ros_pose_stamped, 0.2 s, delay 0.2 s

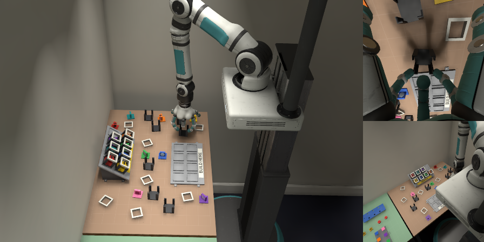R 320 -165 914, 0 0 -100, -49 87 0, 97, tips 0 -119 127, 111 -36 130, 18 24 148, 12 -17 93, -28 -10 148. Base. Camera 361 1300 2219, -1 -76 -65, -100 0 3
pose: {position: {x: 0.3204, y: -0.1654, z: 0.9135}, orientation: {x: -0.254, y: 0.967, z: 0.000, w: 0.001}}
gripper: {position: 0.0967}
thumb: {thumb_x: 0.0000, thumb_y: -0.1185, thumb_z: 0.1275}
index: {index_x: 0.1113, index_y: -0.0361, index_z: 0.1295}
middle: {middle_x: 0.0177, middle_y: 0.0240, middle_z: 0.1479}
ring: {ring_x: 0.0121, ring_y: -0.0167, ring_z: 0.0928}
little: {little_x: -0.0279, little_y: -0.0100, little_z: 0.1478}
base: {forward: 0.0000, left: 0.0000, turn_left: 0.000}

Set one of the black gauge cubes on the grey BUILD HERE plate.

pose: {position: {x: 0.2925, y: -0.0991, z: 0.9371}, orientation: {x: -0.290, y: 0.957, z: 0.000, w: 0.000}}
gripper: {position: 0.0820}
thumb: {thumb_x: 0.0000, thumb_y: -0.1189, thumb_z: 0.1274}
index: {index_x: 0.1113, index_y: -0.0360, index_z: 0.1294}
middle: {middle_x: 0.0069, middle_y: 0.0151, middle_z: 0.1429}
ring: {ring_x: 0.0120, ring_y: -0.0167, ring_z: 0.0928}
little: {little_x: -0.0169, little_y: -0.0031, little_z: 0.1430}
base: {forward: -0.0001, left: 0.0000, turn_left: 0.000}
